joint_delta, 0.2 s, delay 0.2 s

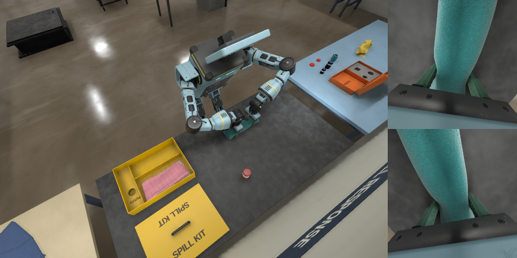R joints 104 29 -93 109 76 -85 -8, 436 -90 818, -1 0 -100, 100 -1 -1, 68. L joints 129 19 -123 110 91 -60 -4, 429 80 818, 0 1 -100, -100 0 0, 69. Torso joints 402. Base. Camera 902 -655 1973, -48 24 -85, 52 85 -6

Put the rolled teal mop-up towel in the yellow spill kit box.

R500500499500497500501474 L503501501500503499498474 B500500500
